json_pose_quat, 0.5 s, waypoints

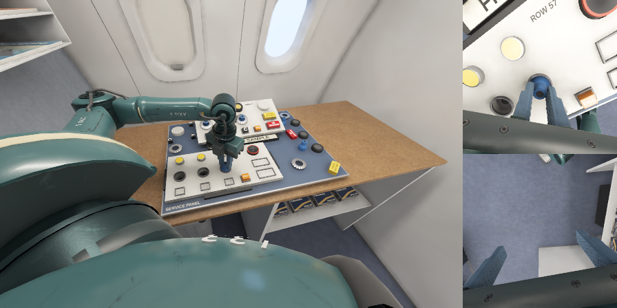R 243 -440 202, 1 0 -100, 54 84 0, 110. L 373 272 69, -1 0 -100, 7 -100 0, 20. Base. Head 36 45. Camera 95 47 473, 58 41 -71, 58 -81 0
{"right": {"position": [0.243, -0.440, 0.202], "rotation": [0.005, 0.281, 0.960, 0.000], "gripper": 0.110}, "left": {"position": [0.373, 0.272, 0.069], "rotation": [0.001, -0.999, -0.034, 0.003], "gripper": 0.020}, "base": [0.000, 0.000, 0.000], "head": [0.621, 0.785]}

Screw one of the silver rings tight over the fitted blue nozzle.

{"right": {"position": [0.243, -0.440, 0.201], "rotation": [0.005, 0.277, 0.961, 0.002]}, "left": {"position": [0.374, 0.271, 0.079], "rotation": [-0.003, -1.000, -0.031, -0.001], "gripper": 0.066}}
